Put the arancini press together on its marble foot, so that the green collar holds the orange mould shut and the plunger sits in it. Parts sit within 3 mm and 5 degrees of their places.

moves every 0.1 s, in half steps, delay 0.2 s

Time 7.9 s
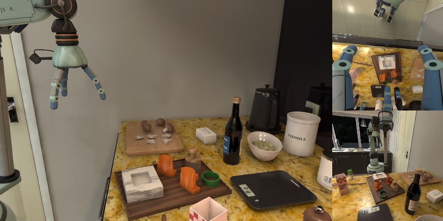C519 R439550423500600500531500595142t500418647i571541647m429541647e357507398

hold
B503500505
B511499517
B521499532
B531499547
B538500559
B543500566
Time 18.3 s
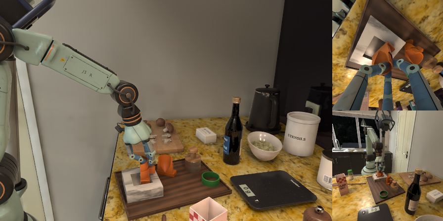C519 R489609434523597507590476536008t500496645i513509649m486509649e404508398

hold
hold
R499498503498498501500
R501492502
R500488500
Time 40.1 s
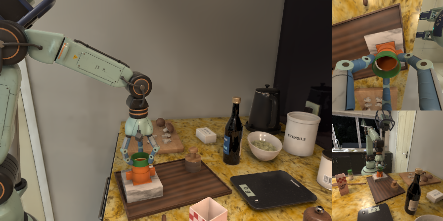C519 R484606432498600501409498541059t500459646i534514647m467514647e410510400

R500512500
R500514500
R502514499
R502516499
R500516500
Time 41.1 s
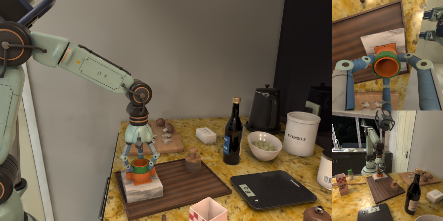C519 R484612432499600501409498541059t500459646i534514647m467514647e412511401

R500518500
R503500501
hold
hold
R500502500
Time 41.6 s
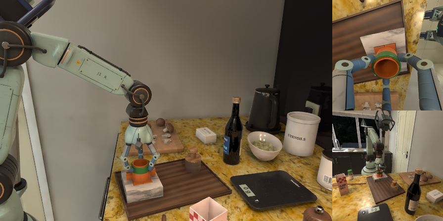C519 R484612432499600501409499541059t500459645i534513646m467514647e412511401

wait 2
Rt500512497i497502500m503502500
Rt500504499i499501500m501501500
Rt500499500i501500500m499500500
Rt500495501i502499500m498499500
Rt500494501i504500500m496500500
Rt500489501i511507500m489507500
Rt500493501i508508500m491508500
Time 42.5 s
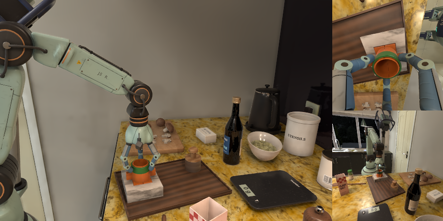C519 R484612432498600501409498541064t500457646i535515647m465516647e413511401

Rt500498501i505507500m495506500
R500498500t500501500i500504500m499503500
R500490500
R500480500
R500466500
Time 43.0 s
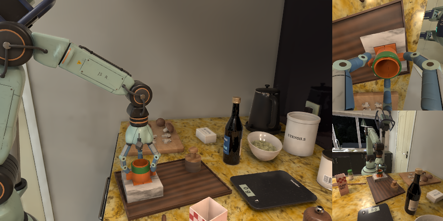C519 R484612432498600501409498541082t500451647i543524647m457524647e413511401

R505458504
R528462517
R554474531
R572486544
R580492548
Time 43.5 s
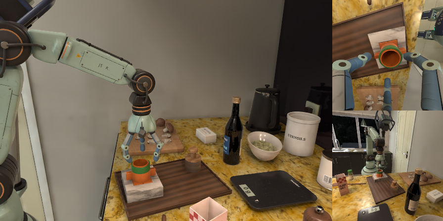C519 R490602435499600501409498541082t500451646i543524647m457524647e415511402

R581498550
R582502551501500497500
R582506551
R580506548
R575508544
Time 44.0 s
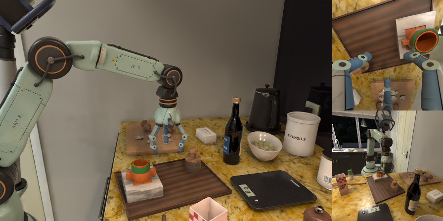C519 R510602448499600501409498541082t500451646i543524647m457524647e431520411

R568510541
R560512537
R553512532
R537510523499498498500
R523508513
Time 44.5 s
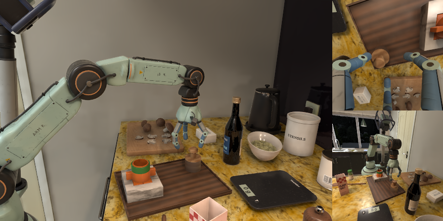C519 R530605460499600501409499541082t500451646i543524647m457524647e451540422

R511502505501500497500
R504502502
hold
hold
R500508500t500506500i495497500m505498500
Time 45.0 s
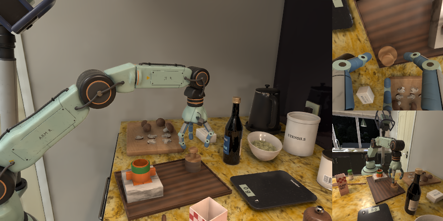C519 R533606462500600500408500540082t500451646i543524647m457524647e454544424

R500518500t500512500i490494500m511495500
R500526500t500512500i490494500m511494500
R500530500i493497500m507496500
R500532500t500508498i490494497m510494497
R500532500t500504500i496498499m504498499
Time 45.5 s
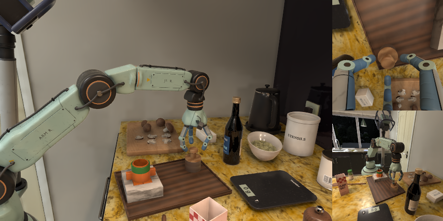C519 R533611462500600500408500540060t500463646i533519647m467519647e454544424

R500528500t500509498i488493496m512493496
R500522500t500498501i501501501m499500501
R500512500t500498501
Ri505503502m495503502
hold
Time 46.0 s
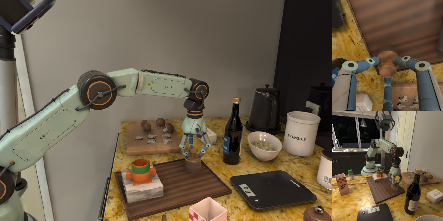C519 R533617462500600500408500540044t500468646i525515645m475514645e455544424

hold
Rt500513501i493496502m507496502
hold
Rt500514500i493496502m507496502
Rt500509499i490494499m510494499
Ri489494498m511494498
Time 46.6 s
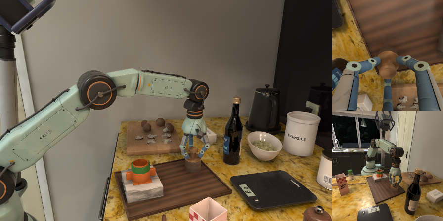C519 R533617462500600500408500540036t500477648i524514648m477514648e455544424

Ri491495498
Rt500502500i493496499m508495498
Rt500503499i489494497m512493496
Rt500505499i487494496m514493495
Rt500507497i485493493m516493492
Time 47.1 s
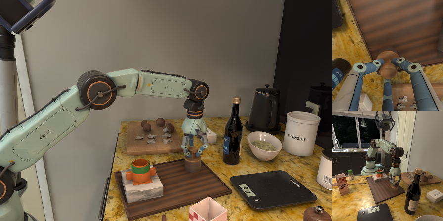C519 R533617462500600500408500540020t500483648i516508649m484508649e455544424

R500502500t500509496i483493491m517493491
Rt500510495i482494492m518494492
hold
hold
R500492500
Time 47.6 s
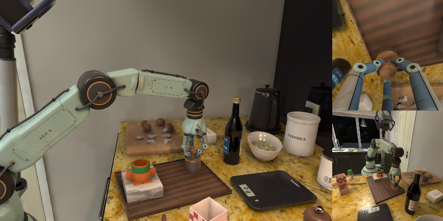C519 R533617462500600500408500540018t500484647i515508649m484508649e455544424

R500480500
R500466500
R500456500
R496448498
R488448493498502501500
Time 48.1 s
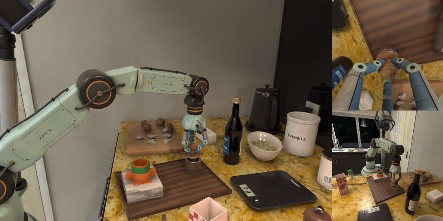C519 R533612462500600500408500540018t500484646i515509649m484509649e454544424

R471446481
R450446468
R436450458
R429458454
R425470451
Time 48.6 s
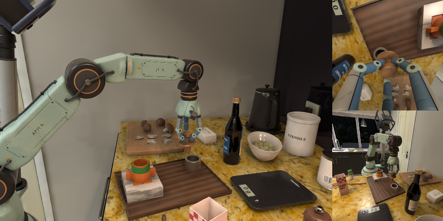C519 R525597457500600500409500541018t500484646i515509649m484509649e448535420

R421478449501498502500
R419484450
R421490449
R426496453
R431500457
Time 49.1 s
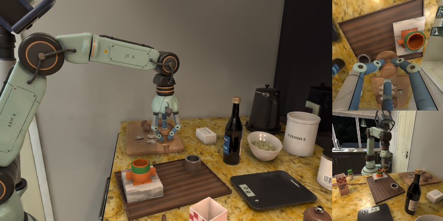C519 R504591443500600501408500540018t500484646i515509649m484509649e427517409

R439504461
R446512466
R462524475
R477534484
R491534494
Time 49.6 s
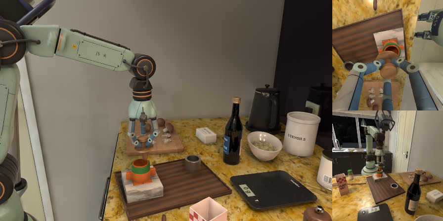C519 R486593432500600501409500540018t500484646i515509649m484509649e408509399

R497524499
R500512500
hold
R500500500
hold
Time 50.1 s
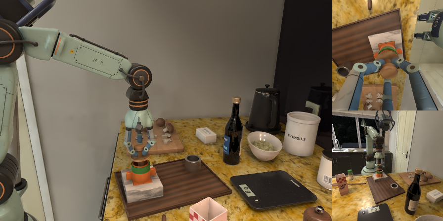C519 R485599431499600500409499540018t500484646i515509649m484509649e408509399

R501500502499500503500
R501504502502500506500
R503508501506500508500
R503510501506500508500
R502510499503500508500
R500512500
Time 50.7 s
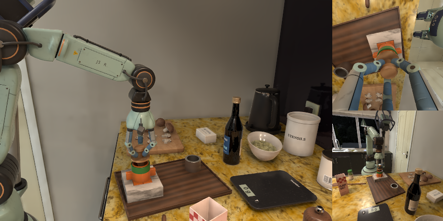C519 R485600432494600503409493540018t500484646i515509649m484509649e411510400

R500512500501500502500
R500512500
R500510500
R500510500
R500510500
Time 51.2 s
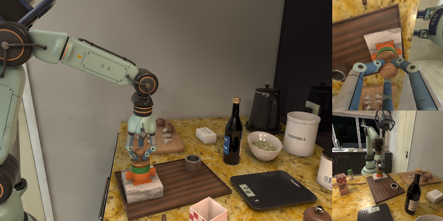C519 R485603431492600504409491540018t500484646i515509649m484509649e413511401

R500508500
hold
R500500500
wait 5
Rt500500501i498499499m503499499
Rt500500501i499500500m501500500
Rt500498500i501501500m499501500
Rt500497499i503502500m497502500
R498502501t500491499i508505498m492505498
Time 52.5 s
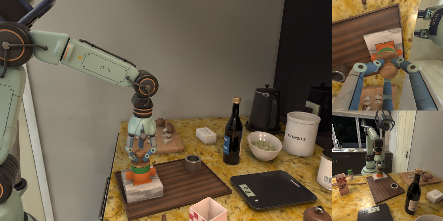C519 R485604431492600504409491540021t500483647i517510649m483509649e413511401

Rt500482499i516509497m485509497
Rt500487500i512507498m489507498
Ri507504499m494504499
Rt500496501i503502500m497502500
R500492500t500485500i511507500m488507500
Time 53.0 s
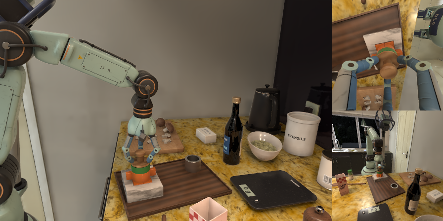C519 R485604432492600504409491540052t500467646i530517647m470517647e413511401

R500482500t500479500i517510500m482510500
R500468500
R500458500t500491500
R500450500
R494448499m499501500
